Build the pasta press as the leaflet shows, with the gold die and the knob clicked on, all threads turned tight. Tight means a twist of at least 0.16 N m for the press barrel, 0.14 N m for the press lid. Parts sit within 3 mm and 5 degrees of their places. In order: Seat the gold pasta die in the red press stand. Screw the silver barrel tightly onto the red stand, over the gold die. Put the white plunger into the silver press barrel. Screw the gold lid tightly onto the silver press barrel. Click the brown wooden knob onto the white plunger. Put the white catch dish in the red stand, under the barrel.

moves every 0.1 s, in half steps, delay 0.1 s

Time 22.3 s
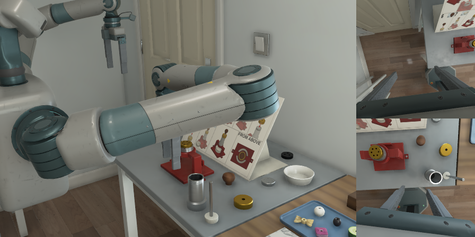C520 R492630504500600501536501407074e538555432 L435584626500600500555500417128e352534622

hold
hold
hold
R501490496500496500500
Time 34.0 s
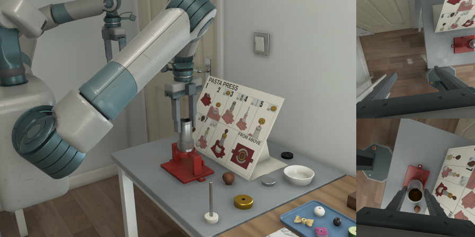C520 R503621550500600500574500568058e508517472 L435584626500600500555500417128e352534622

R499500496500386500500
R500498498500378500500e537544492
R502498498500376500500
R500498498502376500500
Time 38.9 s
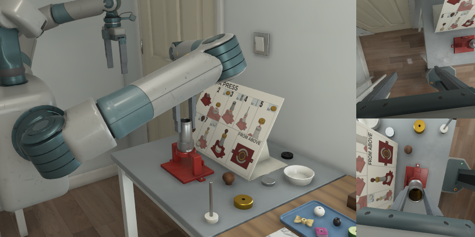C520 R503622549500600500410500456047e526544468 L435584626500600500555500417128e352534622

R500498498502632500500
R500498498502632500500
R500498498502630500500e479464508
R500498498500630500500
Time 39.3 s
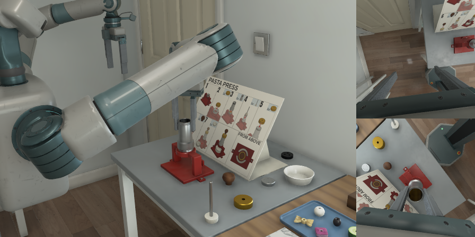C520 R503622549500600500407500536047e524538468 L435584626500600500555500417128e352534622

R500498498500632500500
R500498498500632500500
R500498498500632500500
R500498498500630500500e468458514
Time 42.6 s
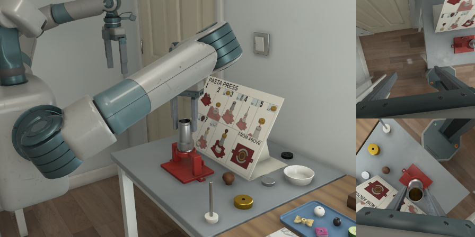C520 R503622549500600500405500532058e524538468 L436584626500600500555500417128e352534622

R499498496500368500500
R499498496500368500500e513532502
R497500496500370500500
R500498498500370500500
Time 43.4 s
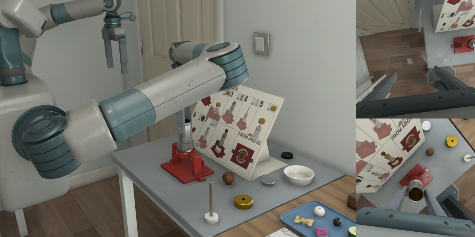C520 R503622550500600500475500403058e528549468 L435584626500600500555500417128e352534622

R499498496500368500500
R500498498500368500500e503524508
R500498498500370500500
R500498498500370498500
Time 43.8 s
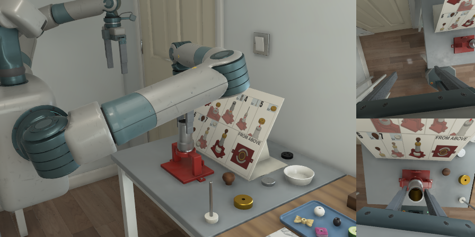C520 R503622549500600500545500411058e529554468 L435584626500600500555500417128e352534622

R500498498502370498500
R499500496500394500500
R499500496500436500500
hold
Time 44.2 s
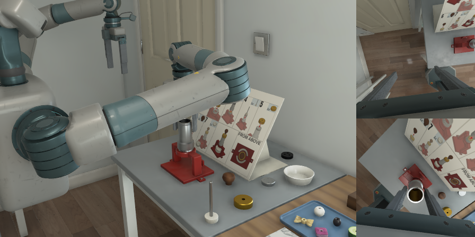C520 R503622550500600500597500478058e530558468 L435584626500600500555500417128e352534622

hold
R498498498500500500460
R500498498500502500460
R500498498500502500460
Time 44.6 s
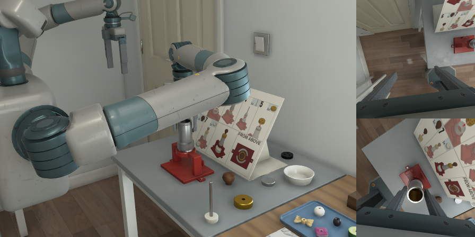C520 R503622550500600500599500489053e530559469 L435584626500600500555500417128e352534622

R500498498500500500490
R500498498500524500490e498492500
R500498498500568500490
R500498498500608500500
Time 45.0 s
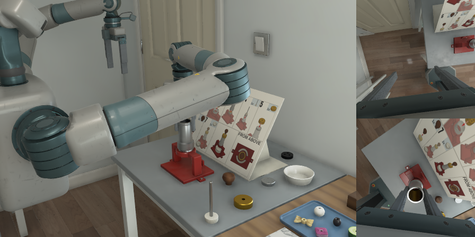C520 R503622550500600500599500485046e530558469 L435584626500600500555500417128e352534622

R500498498500626500500
R500498498500630500500e494480501
R500498498500630500500
R500498498500632500500
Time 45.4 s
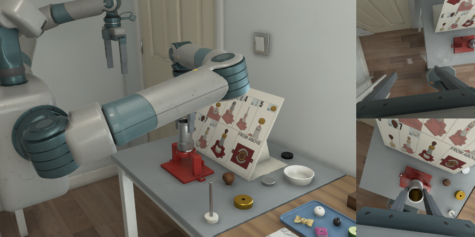C520 R503622550500600500565500424046e529555469 L436584626500600500555500417128e352534622

R500498498502632500500e494476499
R500498498502632500500
R500498498502630500500
R500498498502630500500e492474499
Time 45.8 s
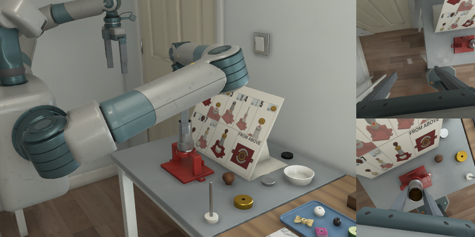C520 R503622549500600500488500401046e528550468 L436584626500600500555500417128e352534622

R500498498502632500500
R500498498502632500500
R500498498502632500500
R500498498502630500500e486470502
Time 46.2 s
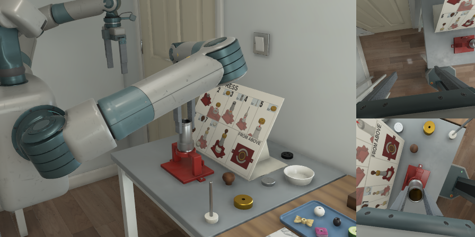C520 R503623549500600500419500441046e527545468 L435584626500600500555500417128e352534622

R500498498502630500500
R500498498502632500500
R500498498502632500500e483466505
R500498498500632500500
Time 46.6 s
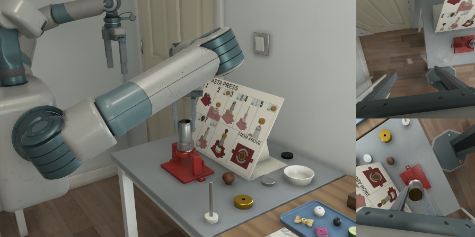C520 R503623549500600500402500519046e524540468 L435584626500600500555500417128e352534622

R500498498500630500500
R500498498500630500500
R500498498500632500500e473460511
R500498498500632500500
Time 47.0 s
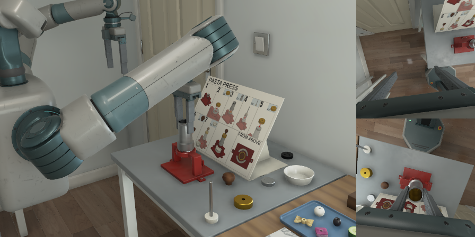C520 R503623549500600500447500585046e521533469 L435584626500600500555500417128e352534622

R500498498500632500500
R500498498500630500500
R500498498500630500500
R500498498500632500500
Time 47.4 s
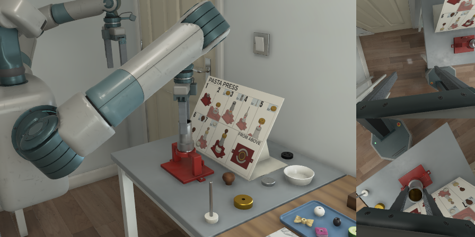C520 R503623550500600500526500596046e515525470 L435584626500600500555500417128e352534622

R500498498500632500500
R500498498500606500500
R500498498500562500500
hold
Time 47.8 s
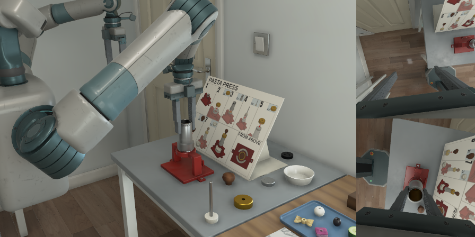C520 R503623550500600500587500549046e509518473 L435584626500600500555500417128e352534622

R500498498500506500500
hold
hold
R500498498500500500511
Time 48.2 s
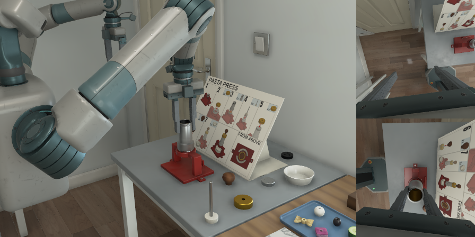C520 R503623550500600500592500540046e507517473 L436584626500600500555500417128e352534622

hold
R499498496
hold
R499498496500476500500
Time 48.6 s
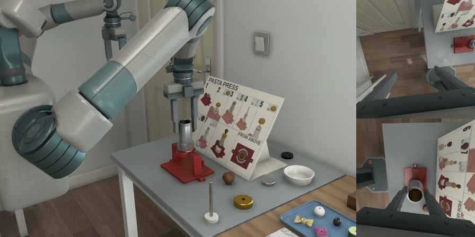C520 R503623550500600500592500540057e507517473 L435584626500600500555500417128e352534622

R499498496500432500500
R499498496500394500500
R502500498500376500500
R500500498500372500500
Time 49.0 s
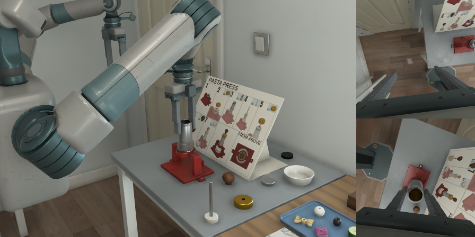C520 R503623549500600500573500568057e511520472 L435584626500600500555500417128e352534622

R500498498502372500500e531542493
R498498498502372500500
R499498496502372500500
R499498496500370498500
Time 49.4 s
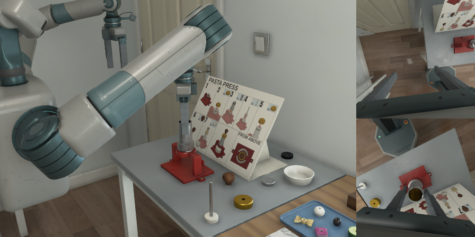C520 R503623550500600500492500600057e517527470 L435584626500600500555500417128e352534622

R500498498500370498500
R500498498500370500500
R500498498500372500500e520540501
R499498496500372500500
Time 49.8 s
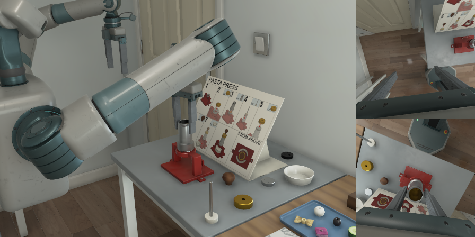C520 R503623550500600500422500562057e522535469 L436584626500600500555500417128e352534622

R499498496500372500500
R500500498500370500500
R500500498500370500500e513534502
R500500498500370500500
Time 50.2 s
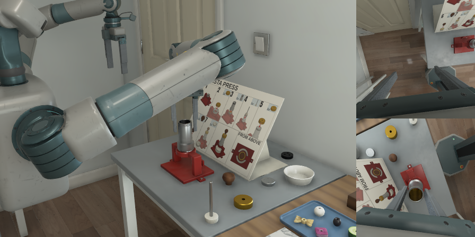C520 R503623550500600500401500487057e525542468 L435584626500600500555500417128e352534622

R498498498500372500500
R497498496500372500500
R499498496500372500500e509528503
R499498496500370500500
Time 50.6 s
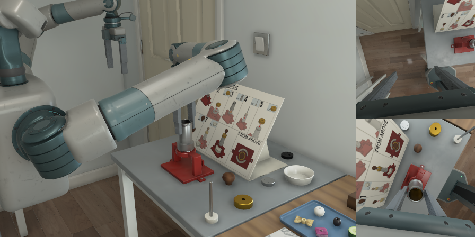C520 R503623550500600500441500419057e527547468 L435584626500600500555500417128e352534622

R499498496500370500500
R500498498500370500500
R500500498500372500500e505524505
R500498498500372500500
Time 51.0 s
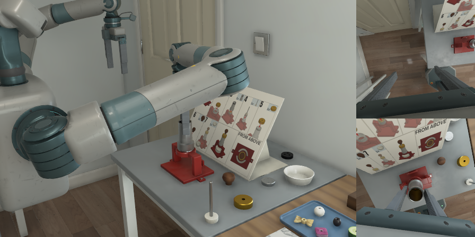C520 R503623550500600500518500402057e529552468 L435584626500600500555500417128e352534622

R500498498500372500500
R499498496500370498500
R499498496500370498500
R499498496500394500500
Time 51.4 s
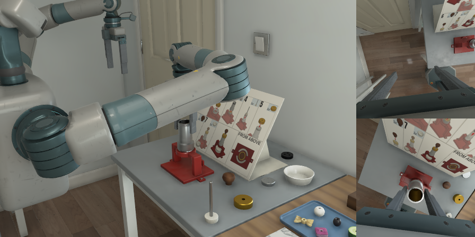C520 R503623550500600500584500445057e530556468 L435584626500600500555500417128e352534622

R500498498500438500500
hold
hold
R497500496500500500460
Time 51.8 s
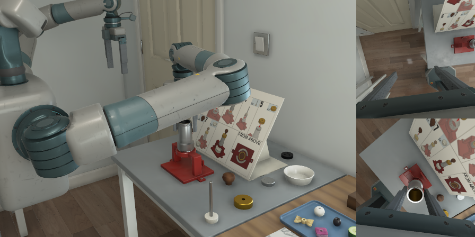C520 R503623550500600500598500480057e530559469 L436584626500600500555500417128e352534622

R499500496500500500460
R499498496500500500460
R499498496500500500490
R500498498500522500490e498490498
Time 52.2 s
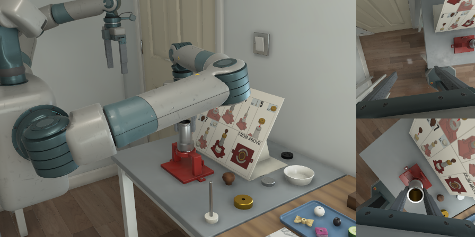C520 R503623550500600500598500480047e530559469 L435584626500600500555500417128e352534622

R500498498500560500490
R500498498500594500500
R500498498502610500500
R500498498502614500500
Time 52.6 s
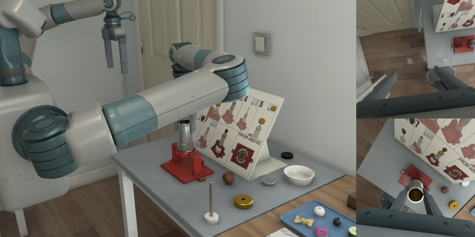C520 R503623550500600500583500444047e530556469 L435584626500600500555500417128e352534622

R500498498502614500500
R500498498502614500500e494480501
R500498498502614500500
R500498498502610500500
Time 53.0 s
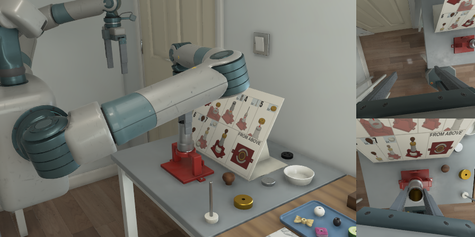C520 R503623549500600500526500403047e529554468 L436584626500600500555500417128e352534622

R500498498502600500500
R500498498502586500500
R500498498502572500500
R500498498502562500500e494486503
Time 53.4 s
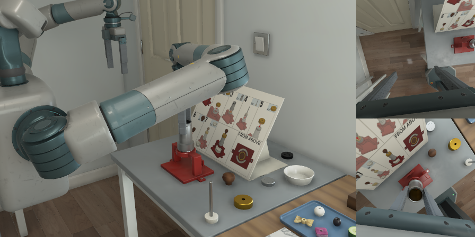C520 R503623549500600500467500406047e528550468 L436584626500600500555500417128e352534622

R500498498502556500500
R500498498500544500500
hold
hold
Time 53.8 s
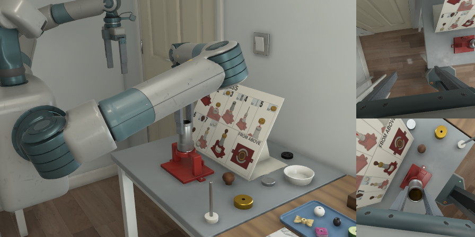C520 R503623550500600500441500419047e528548468 L435584626500600500555500417128e352534622

R500498498500508500500
hold
hold
R500498498500506500517
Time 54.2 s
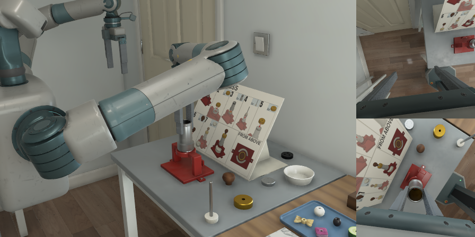C520 R503623550500600500440500420047e528548468 L435584626500600500555500417128e352534622

hold
hold
hold
R499486496
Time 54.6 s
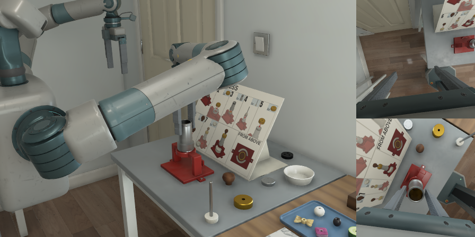C520 R503623550500600500438500422064e528548468 L436584626500600500555500417128e352534622

R499464496
R499446496502498500476
R499440494
R502446487500494500500
